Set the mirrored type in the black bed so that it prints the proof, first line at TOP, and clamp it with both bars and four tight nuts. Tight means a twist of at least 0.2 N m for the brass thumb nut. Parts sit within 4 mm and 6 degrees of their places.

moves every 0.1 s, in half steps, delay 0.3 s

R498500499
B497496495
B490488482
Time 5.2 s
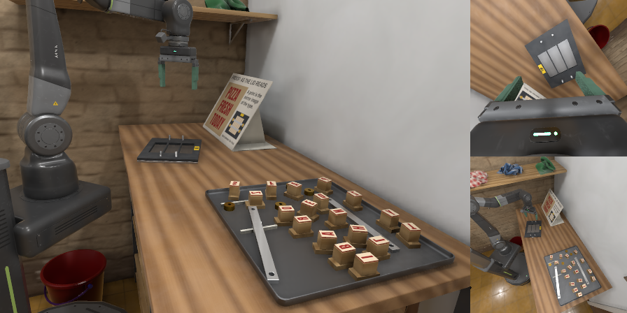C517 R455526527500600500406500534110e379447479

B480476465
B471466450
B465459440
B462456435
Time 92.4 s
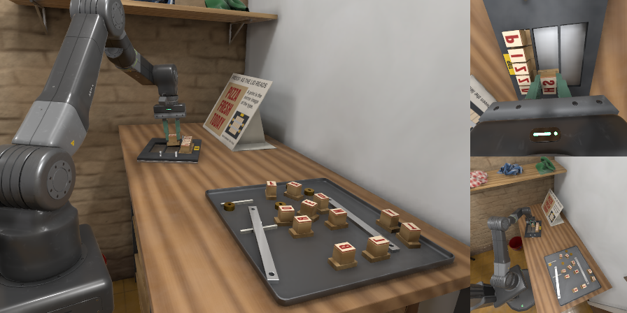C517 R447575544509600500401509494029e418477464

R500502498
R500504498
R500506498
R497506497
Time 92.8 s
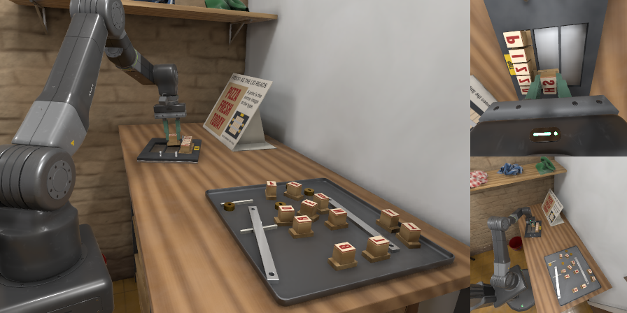C517 R447576544509600500401509494029e418477464

R497504497
R495502497500500502500
R498502499499500506500
R498506499500500510500
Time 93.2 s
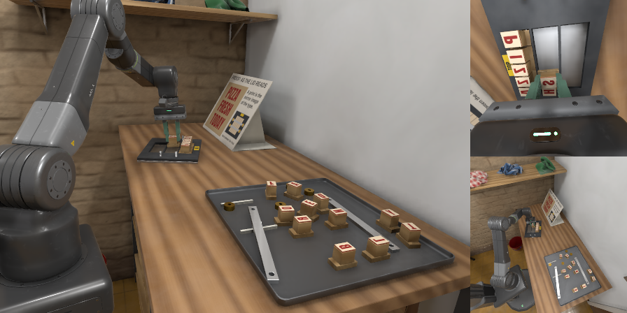C517 R447577544509600500401509494029e418477465

R500508500499500513500
R500508500498500511500
R498506499499500506500
R498502499
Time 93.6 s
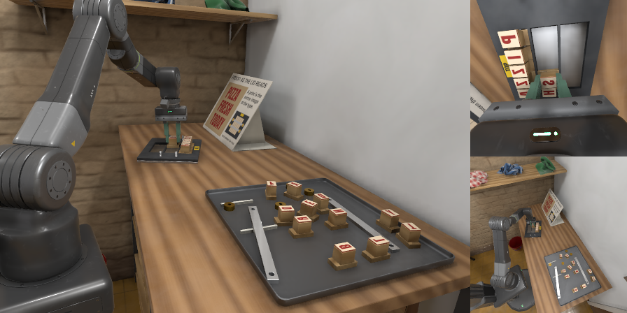C517 R447578544503600500400503494029e420478465

hold
hold
R500498498
hold
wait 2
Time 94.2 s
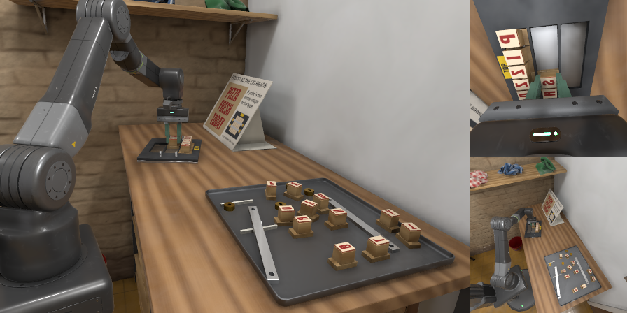C517 R447579544500600499400500494029e421479466

hold
hold
hold
hold
R500498498500500500511
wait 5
R499492496
R497470497
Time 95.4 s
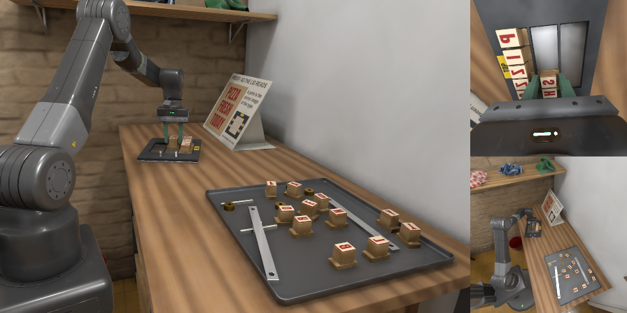C517 R447579544500600499400500494040e421479466

R502450491502500500503
R525446467502502500500
R549456439500506500500
R563474419500510500500
R567490412500514500503
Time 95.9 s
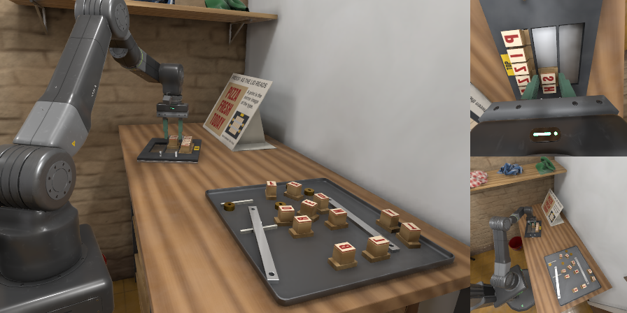C517 R448572543500600500400500494040e421475461

R571498409500518500500
R573498409500518500500
R573498409500518500500
R571498409500518500500
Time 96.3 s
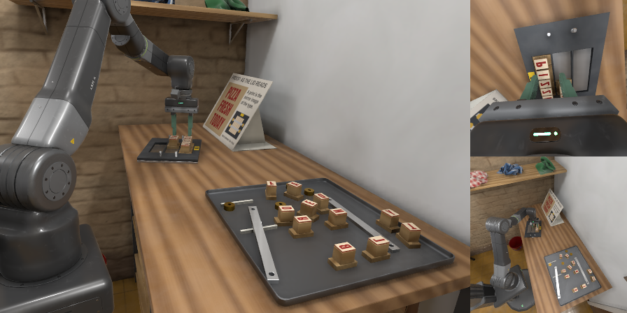C517 R462568527500600500400500503043e427467450

R571498409500518500500
R571498411498518499500
R573496411498518499500
R571498409500518500500
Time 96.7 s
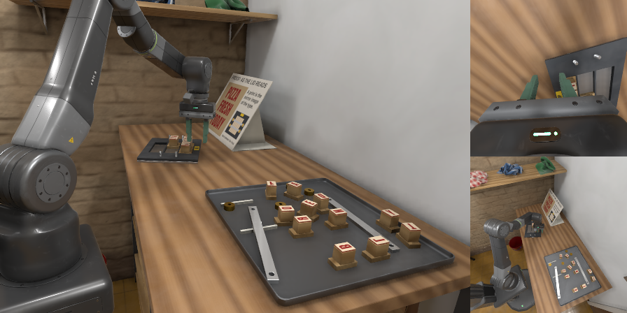C517 R477568508500600500401500516043e433462440

R570498407500518500500
R571498409500518498500
R573498411500518498500
R571498411500518500500
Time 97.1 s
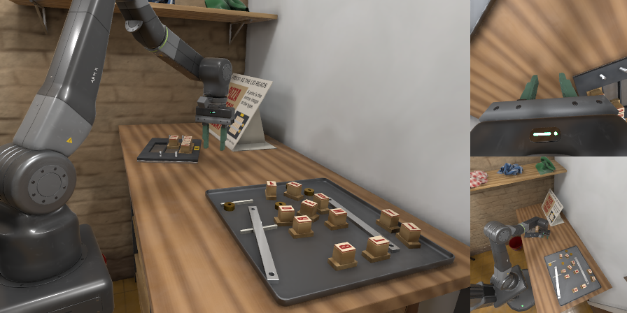C517 R493567489499600500404499529043e439459431

R571498409500518500500
R571498409498518499500
R571498409498518499500
R569500411500518500500
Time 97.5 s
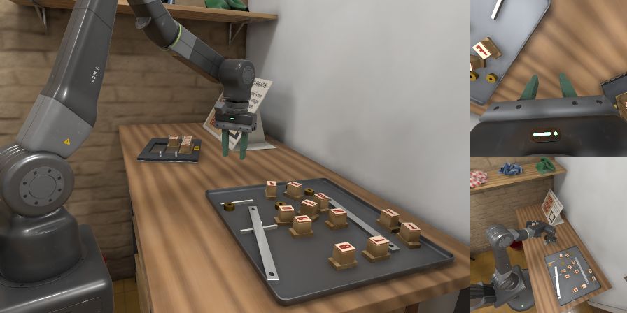C517 R509567470499600501409499542043e446458424

R571500411500518500500
R571498411500518498500
R571498409500518498500
R569498411500518498500
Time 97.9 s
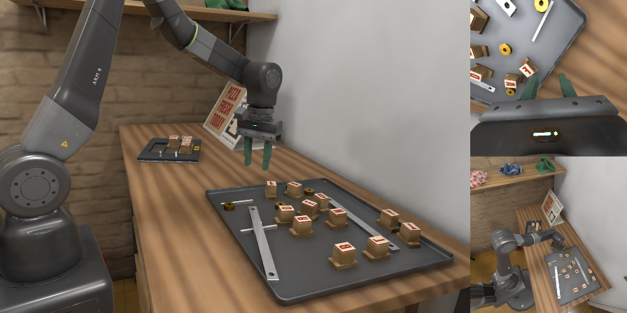C517 R524567451499600500416499554043e454460418

R568500414498514500500
R561500422498510500500
R549498437500506498500
R531498458
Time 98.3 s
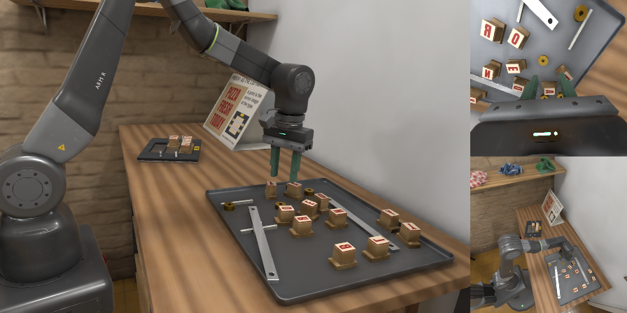C517 R541567429499600500424499565043e463463412

R514498480
R503498495
hold
R498498500
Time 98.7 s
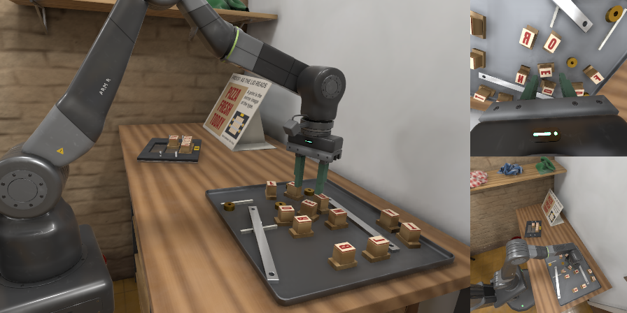C517 R549567420500600500426500567043e468465409

hold
hold
R496500501
R497500503
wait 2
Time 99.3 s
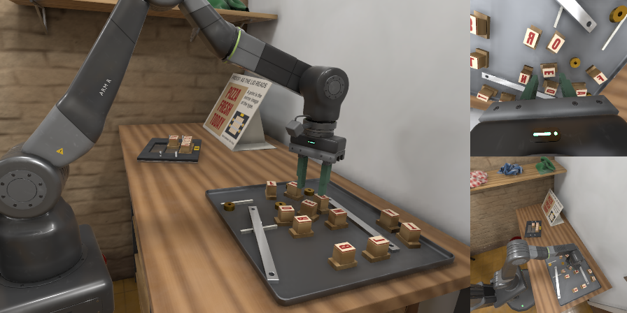C517 R549567420500600500426500567043e468465409

R498500500
R498514500
R498532500
R498542500
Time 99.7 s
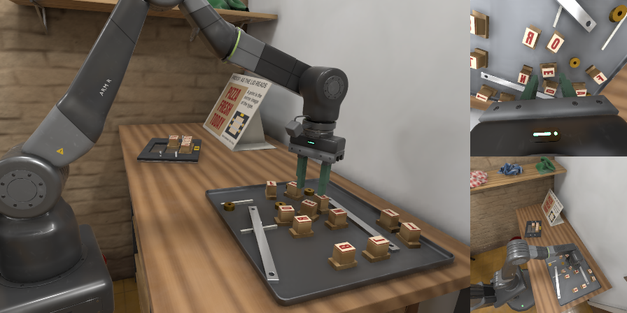C517 R549568420500600500426500567043e468465409

R498540500
R498534499
R498526499
hold
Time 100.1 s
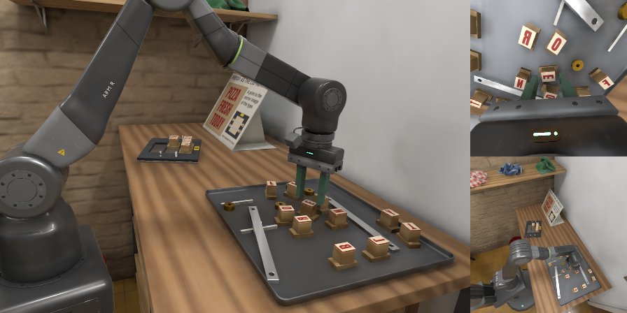C517 R549576420500600500426500567043e471468410

R498504500
hold
R498498500500500500460
R498498500500500500460
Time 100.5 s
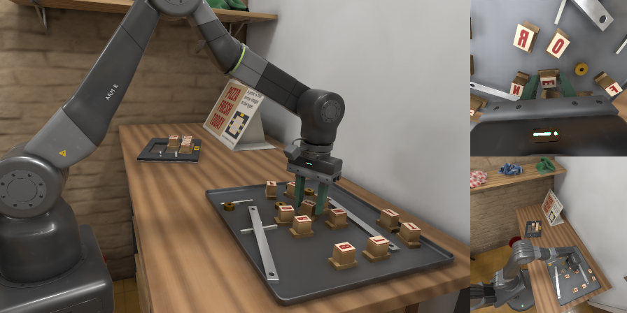C517 R549579420500600500426500567043e473469411

R498498500500500500460
R498498500500500500471
hold
hold
